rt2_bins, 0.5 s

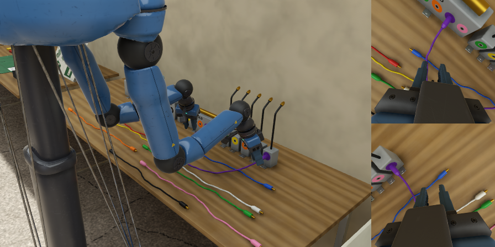R 554 -258 117, 34 -18 -92, -49 -87 -1, 28. L 549 123 117, 34 18 -92, 47 -88 -1, 28. Base. Camera -419 -984 822, 58 69 -43, 76 -64 0

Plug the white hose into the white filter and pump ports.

0 75 96 136 125 125 59 180 72 105 135 131 122 194 180 128 128 128
